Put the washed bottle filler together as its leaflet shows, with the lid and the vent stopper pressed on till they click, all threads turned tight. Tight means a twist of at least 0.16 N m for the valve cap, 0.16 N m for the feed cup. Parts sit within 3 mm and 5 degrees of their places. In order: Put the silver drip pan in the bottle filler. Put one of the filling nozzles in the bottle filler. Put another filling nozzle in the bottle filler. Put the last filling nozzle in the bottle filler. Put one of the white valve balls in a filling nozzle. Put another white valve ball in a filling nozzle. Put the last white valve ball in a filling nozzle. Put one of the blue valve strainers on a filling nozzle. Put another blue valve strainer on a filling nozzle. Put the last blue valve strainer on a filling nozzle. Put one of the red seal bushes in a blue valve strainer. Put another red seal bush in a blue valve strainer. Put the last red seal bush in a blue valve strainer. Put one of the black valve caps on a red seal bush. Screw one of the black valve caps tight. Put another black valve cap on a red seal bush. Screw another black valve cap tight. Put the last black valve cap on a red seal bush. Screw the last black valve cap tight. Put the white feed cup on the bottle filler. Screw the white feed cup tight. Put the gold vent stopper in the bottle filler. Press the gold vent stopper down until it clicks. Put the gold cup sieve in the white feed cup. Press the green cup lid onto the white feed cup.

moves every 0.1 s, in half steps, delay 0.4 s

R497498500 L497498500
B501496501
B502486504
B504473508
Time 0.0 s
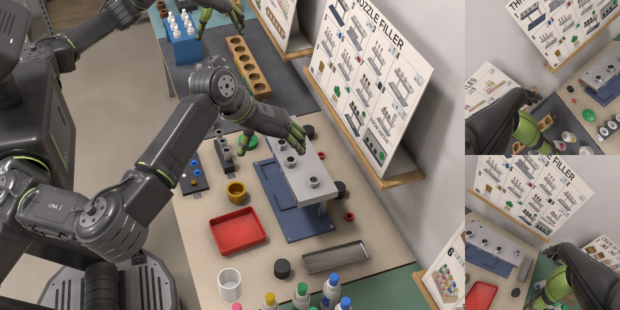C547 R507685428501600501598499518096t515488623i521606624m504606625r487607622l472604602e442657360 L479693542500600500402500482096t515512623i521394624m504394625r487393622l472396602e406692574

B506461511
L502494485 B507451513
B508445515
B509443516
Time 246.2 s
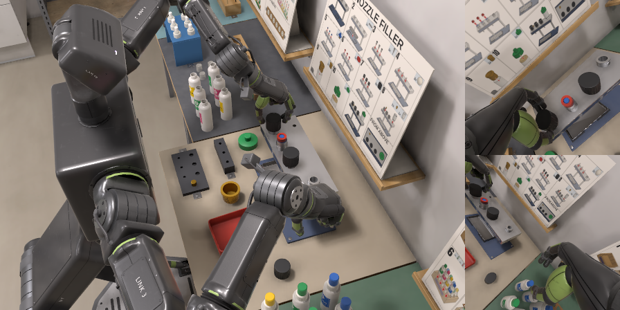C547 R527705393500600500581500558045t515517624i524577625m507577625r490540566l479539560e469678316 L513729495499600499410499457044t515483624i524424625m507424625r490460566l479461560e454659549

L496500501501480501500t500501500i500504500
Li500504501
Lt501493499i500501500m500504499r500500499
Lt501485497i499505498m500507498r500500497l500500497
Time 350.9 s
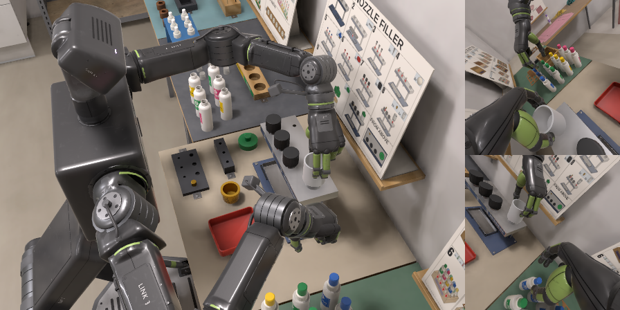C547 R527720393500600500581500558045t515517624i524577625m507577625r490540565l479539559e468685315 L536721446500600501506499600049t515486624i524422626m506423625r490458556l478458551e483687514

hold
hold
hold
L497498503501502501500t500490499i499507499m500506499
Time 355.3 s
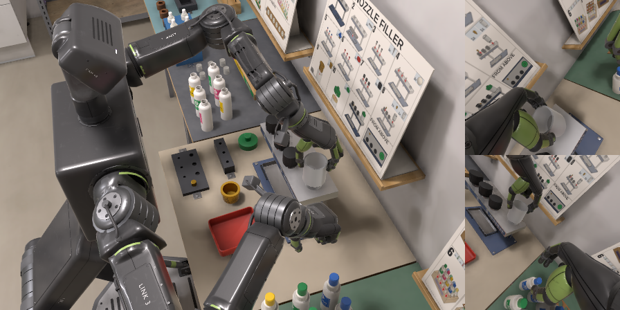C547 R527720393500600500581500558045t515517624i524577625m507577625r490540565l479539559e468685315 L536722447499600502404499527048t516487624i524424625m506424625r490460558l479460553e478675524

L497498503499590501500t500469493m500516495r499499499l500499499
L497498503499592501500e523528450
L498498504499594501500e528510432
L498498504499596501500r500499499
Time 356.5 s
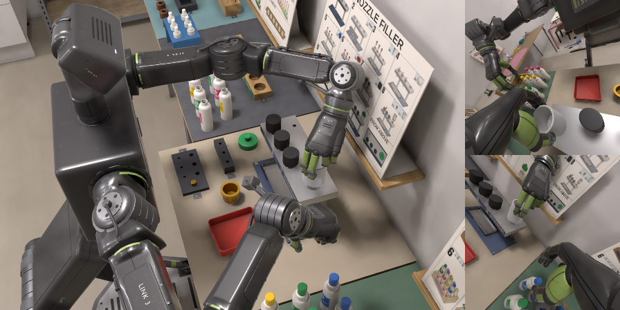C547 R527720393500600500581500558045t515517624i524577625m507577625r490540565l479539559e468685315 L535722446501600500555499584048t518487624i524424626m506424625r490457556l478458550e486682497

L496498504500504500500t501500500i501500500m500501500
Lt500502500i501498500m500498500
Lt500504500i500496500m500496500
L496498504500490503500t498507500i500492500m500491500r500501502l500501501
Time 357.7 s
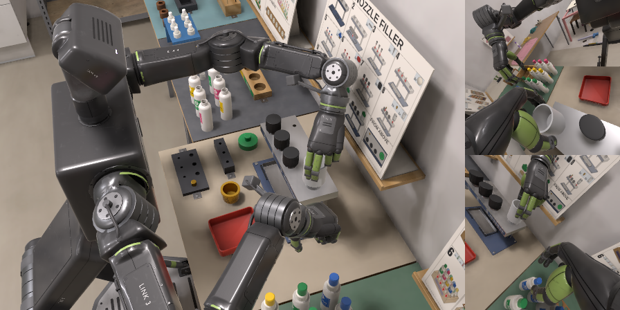C547 R527720393500600500581500558045t515517624i524577625m507577625r490540565l479539559e468685315 L536722447500600501516498599063t516493625i524415625m506414626r490459561l478461556e482682517

L497498500497442500500t500496500i500505500m500505500
Lt500501500i500505500m500505500e495474497
L499498501500494500500i500505500m500506500
Lt502492500i500503500m500504499r500500499
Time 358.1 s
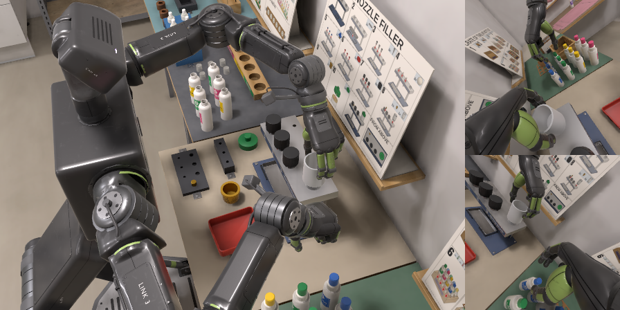C547 R527720393500600500581500558045t515517624i524577625m507577625r490540565l479539559e467685315 L536722447500600502450499586055t515488625i524419625m506418626r490460566l478461559e476670527

Lt502479497i499507499m500508497r500500497l501499498
Lt503468494i499512498m499512496
L497498503500522500500t503469493i498514497m499514496r500500497l501499497
L499496501500552500500t504468493i498517497m499517496r500500497
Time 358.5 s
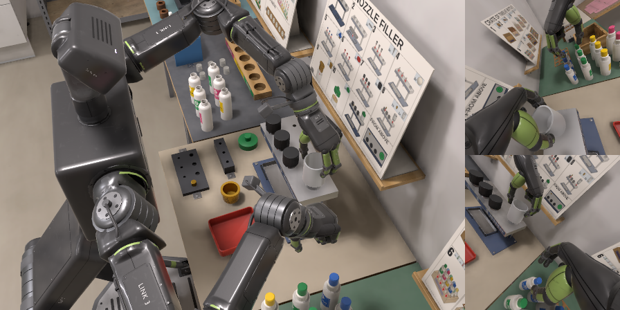C547 R527720393500600500581500558045t515517624i524577625m507577625r490540565l479539559e468685315 L536722446500600501435500576052t514490625i524423626m507423626r490460566l478461559e475666526

L497496500499570501500t502469493r500500497l500500498
L494498500497574500500t498469493m501515496r500500497l500500498
L492498500499556499500t495468492r500500497l500500498
L492498500500528500500t491469492l500499498
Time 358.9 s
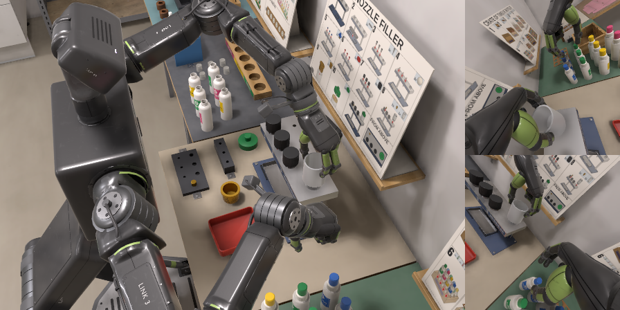C547 R527720393500600500581500558045t515517624i524577625m507577625r490540565l479539559e468685315 L536722447500600501449499586048t518486625i523422625m505423625r490459562l479460556e477672527

Lt486469492i501519496m501512496r500499497l500499498
Lt484469492l500499498
Lt489472494i500517497m501511497
L492496500t494488498i500507499m501505498r500500501
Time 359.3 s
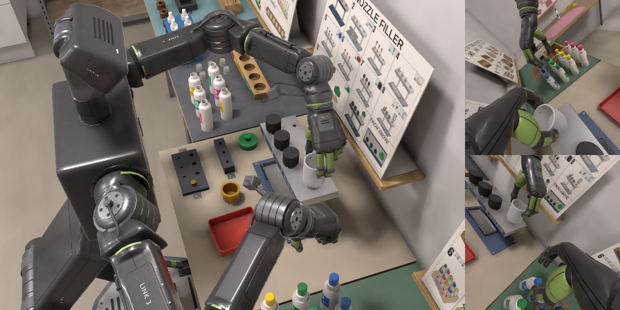C547 R527720393500600500581500558045t515517624i524577625m507577625r490540565l479539559e467685315 L537722447500600500482500598047t526485624i521422626m505426625r490460559l479460554e480680523

L492496500t501500500i499499500m501500500r500501501l500500501
Lt501503500i499497500m501498500
Lt501504500i499495500m501496500
Lt496507500i500492500m501490500r500500502l501501502
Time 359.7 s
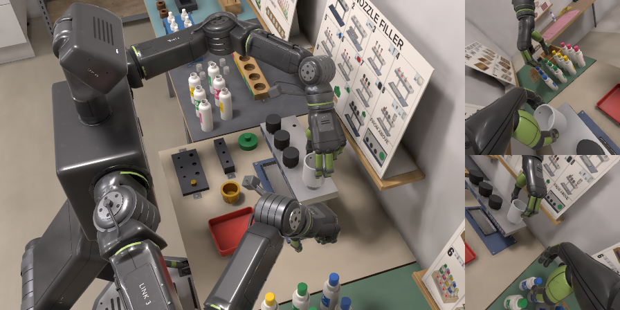C547 R527720393500600500581500558045t515517624i524577625m507577625r490540565l479539559e467685315 L536722447500600500483500598047t525485624i522422626m503425625r490459557l478459552e480680522

Lt493505500i501496500m502490499r500500504l501501504
Lt492502500i502499500m502494500r500501504l500500503
Lt494499500m501500500r500501503l500500503
Lt496499500r500500502
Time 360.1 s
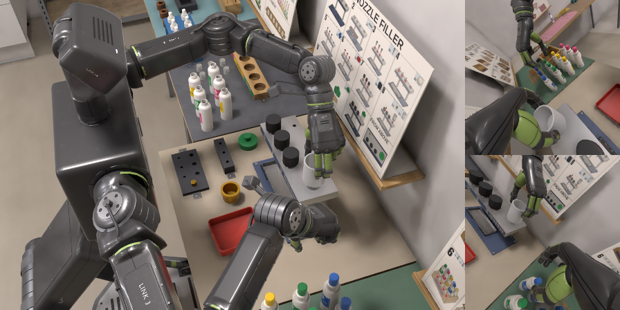C547 R527720393500600500581500558045t515517624i524577625m507577625r490540565l479539559e467685315 L535722446500600500485500599058t525490625i522416626m504419626r490460559l478459553e480680522

L497494503m500501500r500500502l500500502
L497480503r500500502e500480494
L497460503t499498500i500501500m500502500r500500502l500501502e499470493
L484454503500504497500t499488500i500511500m500512500e494478505
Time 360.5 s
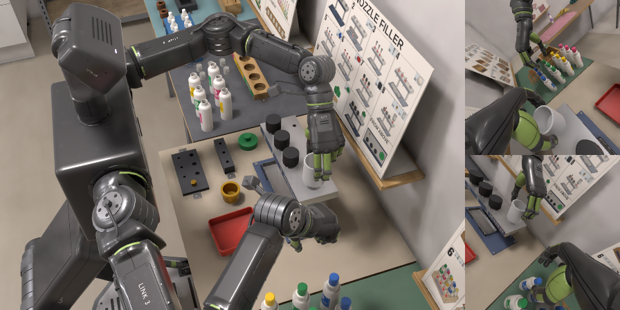C547 R527720393500600500581500558045t515517624i524577625m507577625r490540565l479539559e468685315 L535722446500600500485500599063t517492625i523414626m506414625r490461563l478460557e480680522

L465462509499508499500i500511500e490486519
L448478517500512500500t500489500i500511500m500512500
L436494522500516500500t500491500m500505500
L422510527499522501500t500497500i500506500m500505500
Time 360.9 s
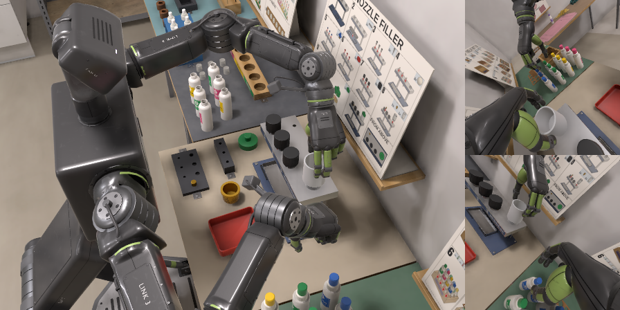C547 R527720393500600500581500558045t515517624i524577625m507577625r490540565l479539559e468685315 L535717447500600500485500599060t515491625i523415626m506416625r490460565l478460559e479676522

L408524532499524501500t500496500
L403540536499524501500t500496499i500504499m500504499e464524562
L403552538500524500500t500499500i500501500m500501500
L407564540500522500500t500499500
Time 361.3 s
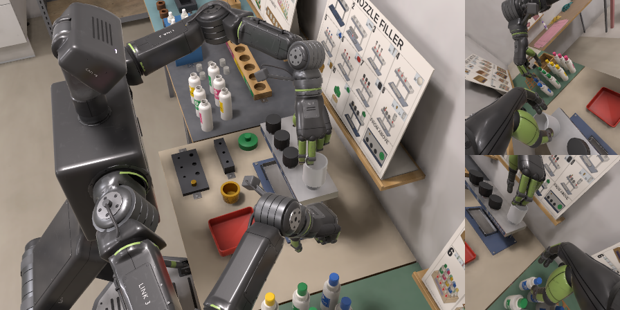C547 R527720393500600500581500558045t515517624i524577625m507577625r490540565l479539559e468685315 L524713450501600500496500600033t515477625i524428626m506429626r490460566l478461559e475676532

L411568542499520501500t500501500
L414570542500520503500
L413570540501520501500e455534543
L411570542500520500500e451528541
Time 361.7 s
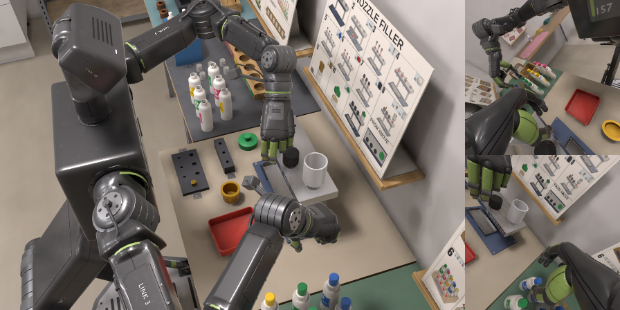C547 R527720393500600500581500558045t515517624i524577625m507577625r490540565l479539559e468685315 L501725459501600500515500599027t515474624i524432626m506432625r490460566l478461559e466682545

L413568540500518500500
L410568540501518501500
L410566540501518501500
L414568539500518500500
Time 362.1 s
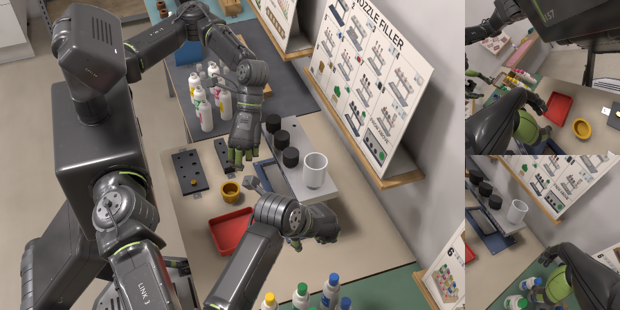C547 R527720393500600500581500558045t515517624i524577625m507577625r490540565l479539559e468685315 L485739466501600500528500596028t515474624i524432626m506432625r490460566l478461559e456690555

L419572538500516500500
L437568529500512500500
L458560519501508501500
L481538509e493512501
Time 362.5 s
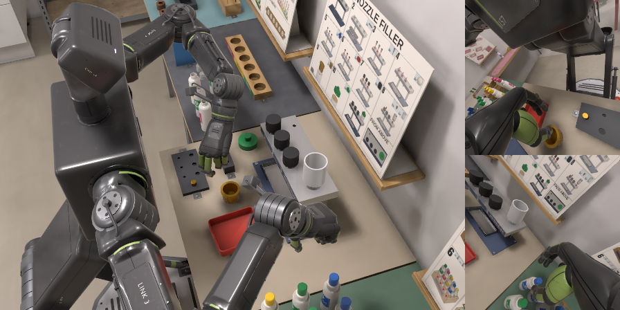C547 R527720393500600500581500558045t515517624i524577625m507577625r490540565l479539559e468685315 L467754475500600500541500591028t515475624i524432626m506432625r490460566l478461559e444698563

L493514504
L499500501
hold
hold
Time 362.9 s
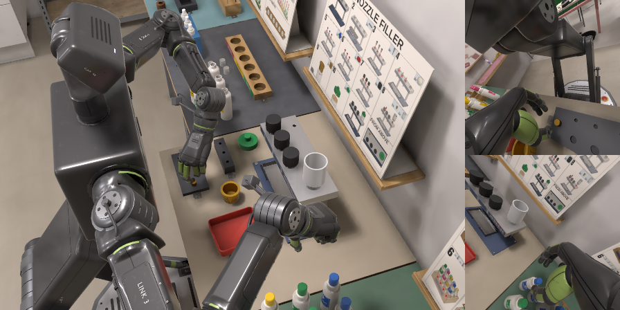C547 R527720393500600500581500558045t515517624i524577625m507577625r490540565l479539559e468685315 L455768481500600500548500588028t515475624i524432626m506432625r490460566l478461559e437703565

L498508504
L498522510t500498500i500503500m500503500
L498530510t500495500i500506500m500505500
L500530506i500506500m500505500
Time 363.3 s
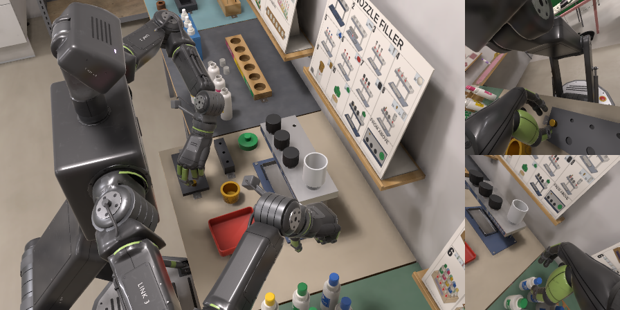C547 R527720393500600500581500558045t515517624i524577625m507577625r490540565l479539559e468685315 L455769481500600501548500588028t515475624i524432626m506432625r490460566l478461559e437703565

L499522501t500496500i500506500m500505500
Lt500496500i500506500m500505500
Lt500496500i500506500m500505500
Lt500496500i500507500m500506500
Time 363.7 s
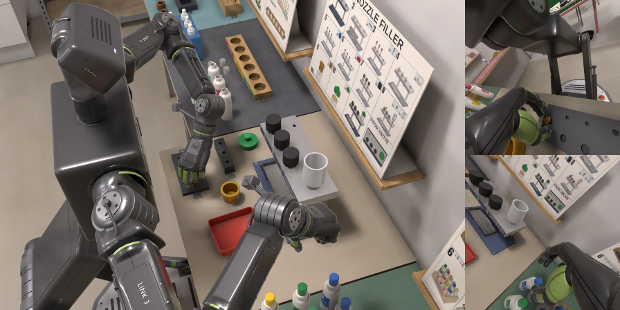C547 R527720393500600500581500558045t515517624i524577625m507577625r490540565l479539559e468685315 L455775482500600500548500588019t515471624i524437626m506436626r490460566l478461559e436706565

Lt500501500i500507499m500501499
Lt500495498i499504498m500503498
L499500501t501486495i499505497m500505497r500499498l501500498
Lt502484495i498505497m500507497r500500497
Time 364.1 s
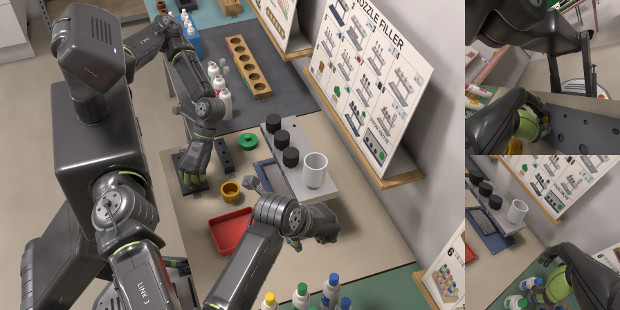C547 R527720393500600500581500558045t515517624i524577625m507577625r490540565l479539559e468685315 L455776482500600501548500588010t515468625i524443626m506442626r490460566l478461559e436706565

Li498506498l501500497
Lt501487496m500508496r500500497
L497494500r500500497l501500498
L499482501l500500498
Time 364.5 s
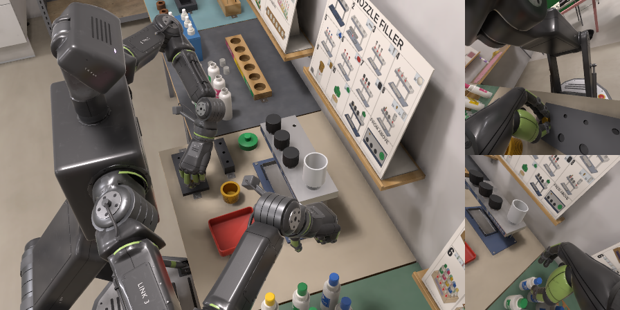C547 R527720393500600500581500558045t515517624i524577625m507577625r490540565l479539559e468685315 L455776482500600501548500588006t515466624i524447625m506442625r491460564l479461558e436706565

L504462502r499500497l500500498
L518434505500494500500
L538414509500488500500r500499497l500499498e501456507
L559408515500482500500m499509496r500499498l500499498e504448507
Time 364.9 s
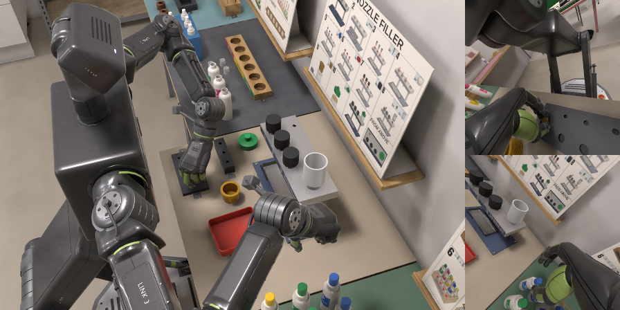C547 R527720393500600500581500558045t515517624i524577625m507577625r490540565l479539559e468685315 L455775482500600501548500588006t515466624i523447625m507442625r491460561l479461555e436706565

L573410518500478500500t502485495i499507497m499510495l500499498
L580412520500476500500t502483494i499508497m499511495r500499499
L580412520500476500500t502481493i498508496l500499499
L582412520500474500500m499511494r500499499
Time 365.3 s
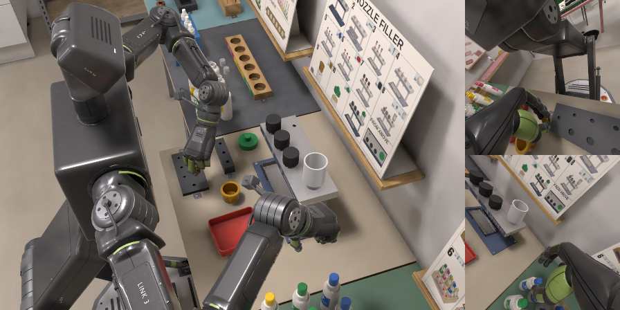C547 R527720393500600500581500558045t515517624i524577625m507577625r490540565l479539559e468685315 L465756484500600500539500592006t515466624i523447625m506442625r490460557l479460552e436697566

L582414520501474499500m499512494r499499499
L584418522501474499500t502482494i499507497r499498499e528462486
L587424522500476500500t502483495m500511495e529462485
L594430524500474500500i499507498e535464479
